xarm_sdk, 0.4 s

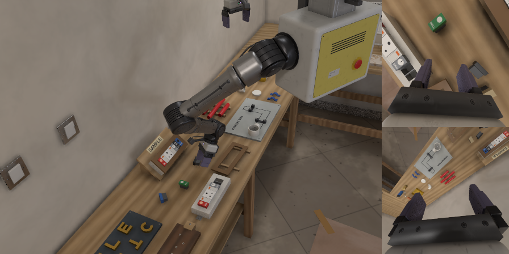R 444 68 630, 0 0 -100, 0 100 0, 94. L 279 386 87, -7 50 -86, 96 -21 -20, 56. Base. Camera -789 943 1208, 72 -35 -60, -49 -86 -9
right.set_servo_cartesian([443.7, 67.7, 629.9, -180.0, 0.0, 180.0])
right.set_gripper_position(850)
left.set_servo_cartesian([279.1, 386.2, 87.2, -167.0, -27.7, 71.4])
left.set_gripper_position(502)
base.move(0.0, 0.0, 0.0)

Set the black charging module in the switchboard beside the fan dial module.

right.set_servo_cartesian([443.7, 67.8, 629.9, -180.0, 0.0, 180.0])
left.set_servo_cartesian([327.0, 381.9, 81.2, -170.8, -15.5, 59.5])
